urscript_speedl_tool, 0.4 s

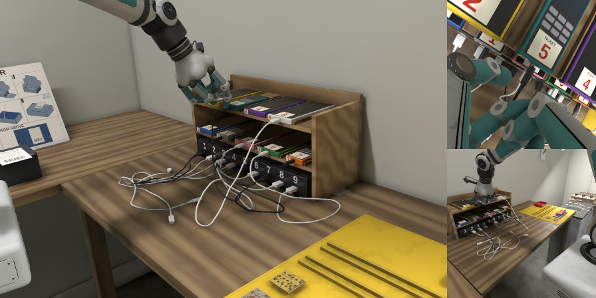R -35 267 1066, 46 87 17, 35 0 -94, 31, tips 0 -30 142, -22 6 89, 15 20 147, 15 1 113, 7 -3 117. Base. Camera 459, -2 34 94, 100 7 0

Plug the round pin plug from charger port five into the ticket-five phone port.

speedl(in_tool([0.004, 0.000, -0.010, 0.00, 0.00, 0.00]), a=5)
rq_move(200)
set_thumb([0.000, -0.009, 0.009])
set_index([0.000, 0.000, 0.000])
set_middle([0.000, 0.000, 0.000])
set_ring([0.000, 0.000, 0.000])
set_little([0.000, 0.000, 0.000])
set_base([0.000, 0.000, 0.000])
